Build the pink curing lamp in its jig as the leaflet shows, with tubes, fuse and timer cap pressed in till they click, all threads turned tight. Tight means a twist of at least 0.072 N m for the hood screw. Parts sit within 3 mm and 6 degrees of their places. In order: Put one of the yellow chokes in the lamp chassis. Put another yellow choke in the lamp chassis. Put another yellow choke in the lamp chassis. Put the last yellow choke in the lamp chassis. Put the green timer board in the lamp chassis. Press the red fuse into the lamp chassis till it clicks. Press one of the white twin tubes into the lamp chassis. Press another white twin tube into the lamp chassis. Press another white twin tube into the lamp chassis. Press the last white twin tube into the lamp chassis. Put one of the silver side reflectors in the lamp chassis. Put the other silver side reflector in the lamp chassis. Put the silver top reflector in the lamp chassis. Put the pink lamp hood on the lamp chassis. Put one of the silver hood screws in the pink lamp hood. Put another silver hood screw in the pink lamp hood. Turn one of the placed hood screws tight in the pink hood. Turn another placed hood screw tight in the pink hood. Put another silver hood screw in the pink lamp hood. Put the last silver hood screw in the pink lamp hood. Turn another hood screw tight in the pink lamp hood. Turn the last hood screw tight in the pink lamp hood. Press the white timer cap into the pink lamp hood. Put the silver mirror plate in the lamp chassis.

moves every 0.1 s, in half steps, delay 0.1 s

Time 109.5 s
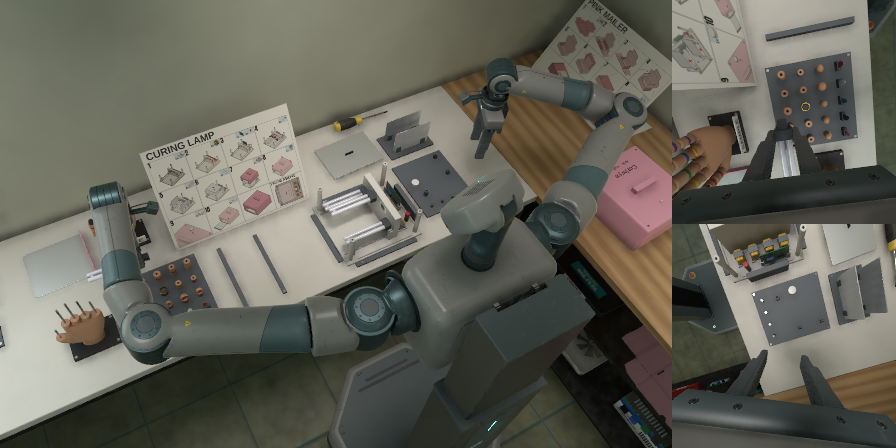C555 R616820546500600500495500600060e698773533 L395837456501600502544501410031e424776376

L650496546
L652498545
L652498545e497494535
L653498546e496492548
L652496548501498499500e497492560
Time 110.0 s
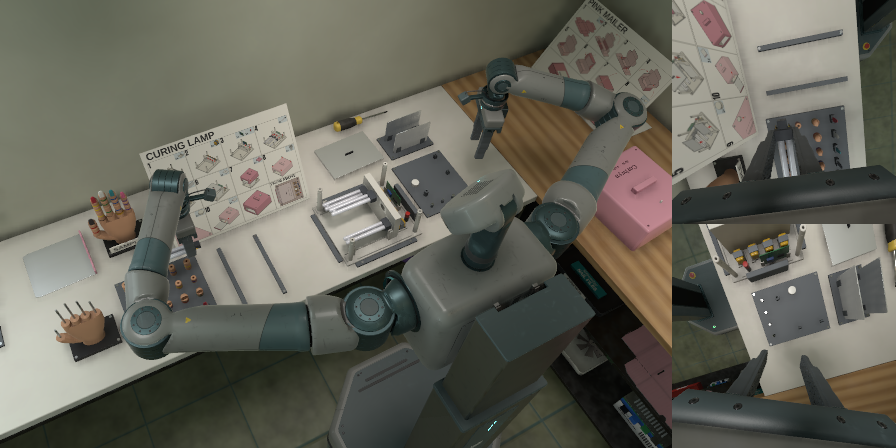C555 R616820546500600500495500600060e698772533 L430837467501600501545501410031e423776381

L652498548e499492575
L650498546
L650498544499500499500
L650496544
L650498544
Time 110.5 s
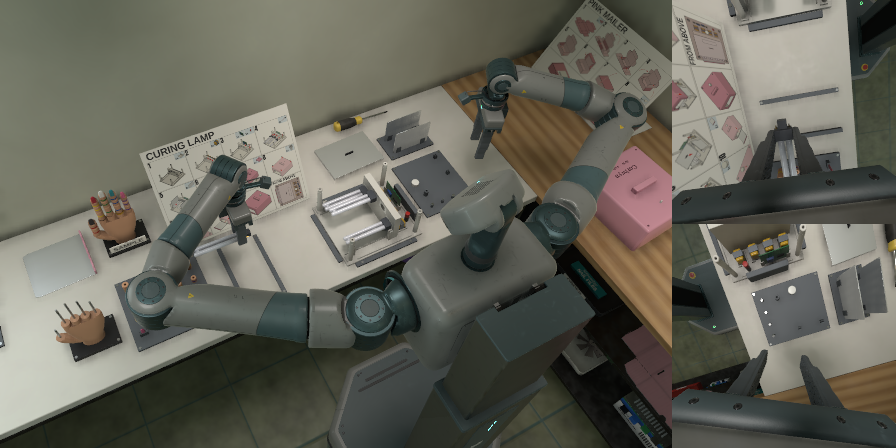C555 R616820546500600500495500600060e698773533 L462836477500600501545500411031e424774398

L649498545e520492622
L649498545501498499500e528488626
L649496545e538486633
L647496544500498500500e548488640
L647496544e559488642
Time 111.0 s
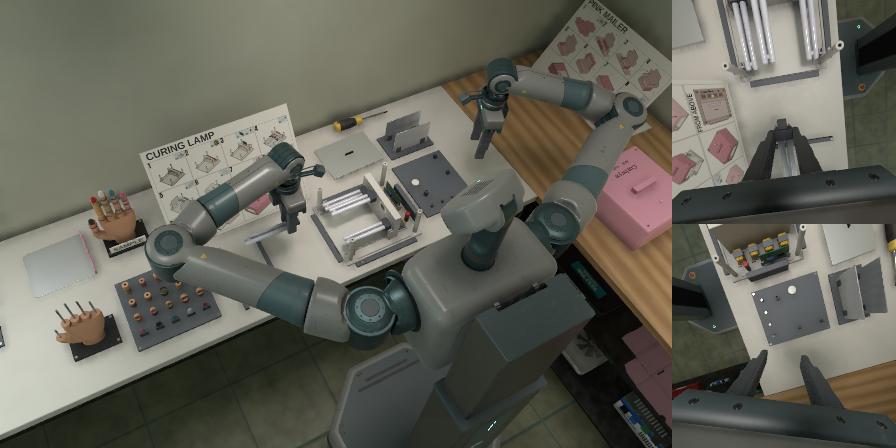C555 R616820546500600500495500600060e698773533 L490836487500600501546501411031e430772426

L647496544
L646498542
L643496543
L637498540
L617500535
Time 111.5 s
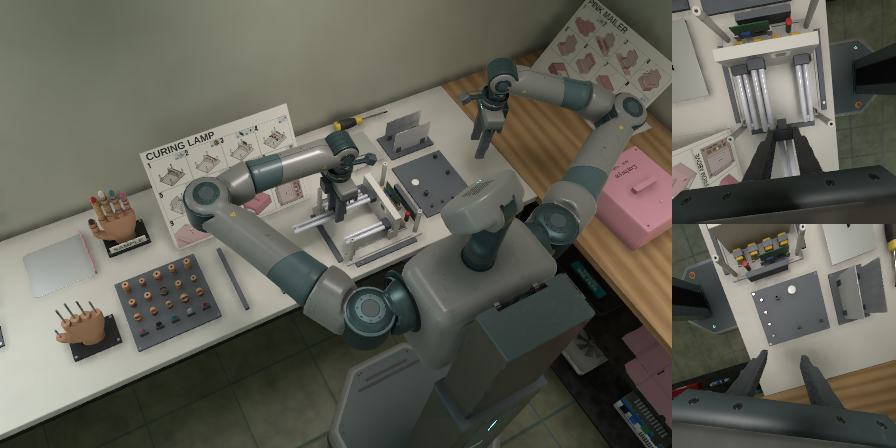C555 R616820546500600500495500600060e698773533 L522836497500600500546500411031e447770456

L596506529
L576524521500498500500
L564542519
L549546515
L536538514e531520529
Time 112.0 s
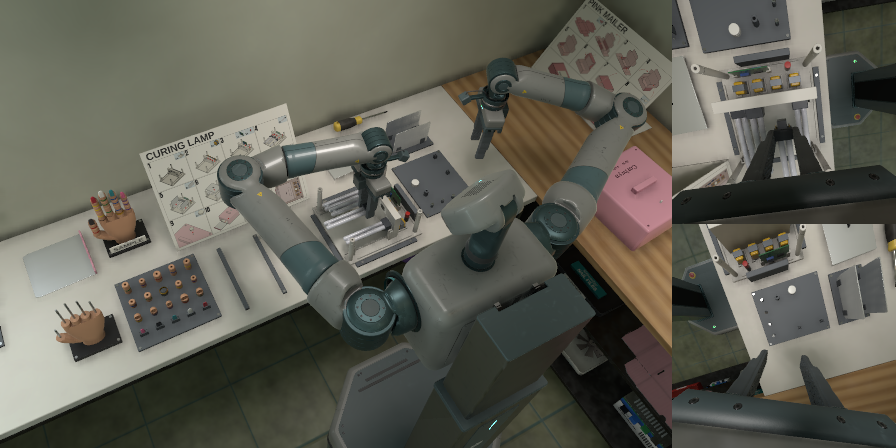C555 R616820546500600500495500600060e697773533 L540843503500600499547500412031e461773470

L520524505
L509510502
hold
hold
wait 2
L498498496
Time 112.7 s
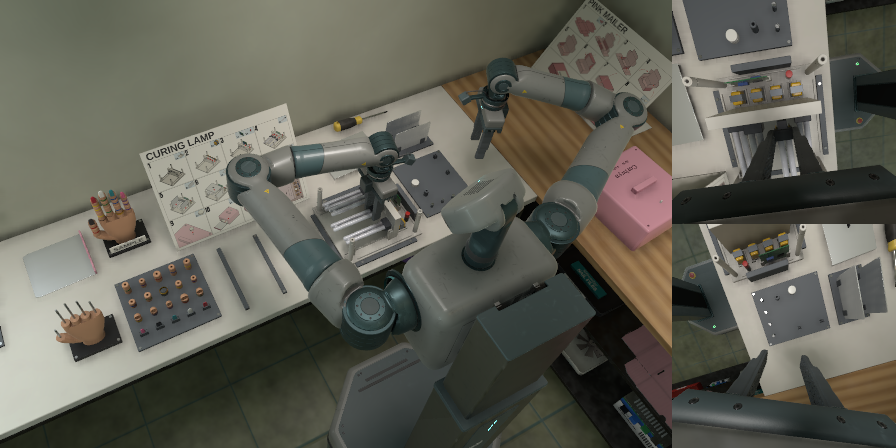C555 R616820546500600500495500600060e698773533 L542845504500600500547500412031e463774472

L497498494
hold
L496498496
hold
hold
hold
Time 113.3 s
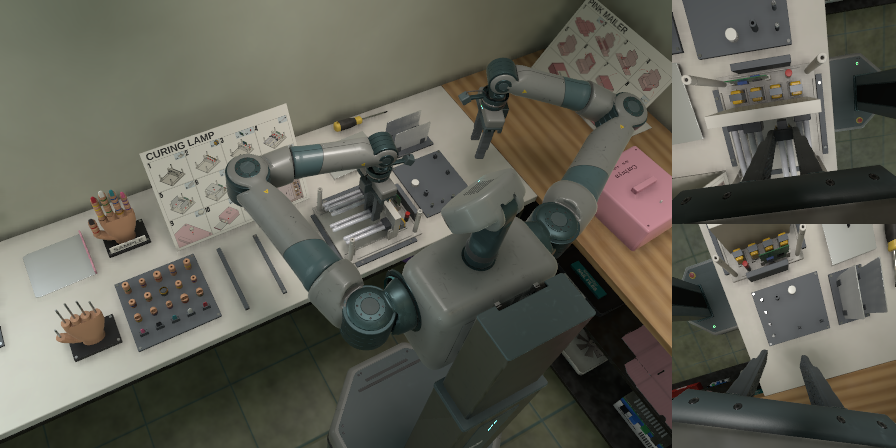C555 R616820546500600500495500600060e698773533 L541845503500600500547500412031e463774472

L501498499
L504498501
L509498505
L512498505
L513498504
L511498502
